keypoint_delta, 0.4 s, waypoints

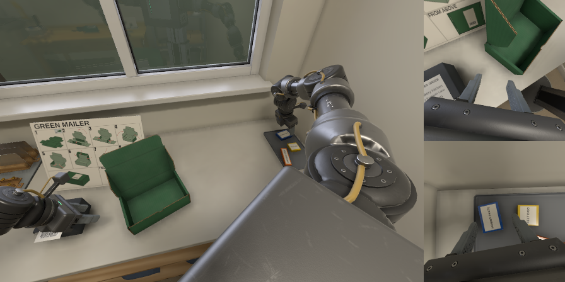R 403 622 708, 37 92 16, 40 0 -92, 69. L -380 541 220, 21 91 34, 85 0 -52, 51. Base. Camera 1470, 0 71 70, 100 0 0

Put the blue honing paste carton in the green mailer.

R496548509500500502501501503 L501499498 B500500500
